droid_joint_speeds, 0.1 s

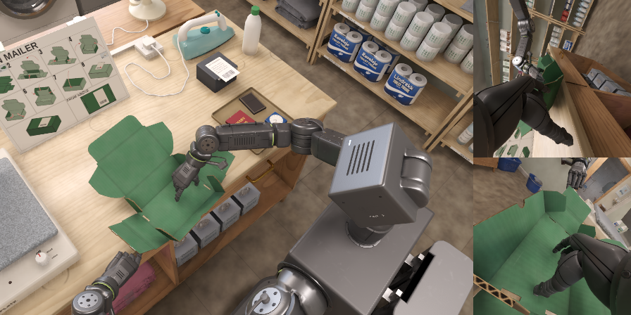R joints 55 20 -68 75 82 -61 -47, 520 13 873, 1 0 -100, 2 100 0, 48, tips 13 -2 105, 13 81 105, 5 36 62, -8 34 56, -18 33 50. L joints 46 79 -75 99 148 -37 -129, 458 298 914, 50 -24 -83, 7 97 -24, 60, tips 13 10 103, 13 -89 104, 5 -37 62, -8 -34 56, -18 -33 50. Torso joints 776. Base. Camera 80 405 1945, 32 -46 -83, -74 -66 9

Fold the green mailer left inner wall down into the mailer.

[0.00, 0.00, 0.00, -0.01, 0.00, 0.00, 0.00, 0.60, 0.000, 0.000, 0.000, 0.000, 0.000, 0.000, 0.000, 0.000, 0.000, 0.000, 0.000, 0.000, 0.000, 0.000, 0.000, 0.06, -0.18, -0.02, -0.15, 0.11, -0.18, 0.61, 0.25, 0.000, 0.000, 0.000, 0.000, 0.000, 0.000, 0.000, 0.000, 0.000, 0.000, 0.000, 0.000, 0.000, 0.000, 0.000, 0.000, 0.000, 0.000, 0.00]
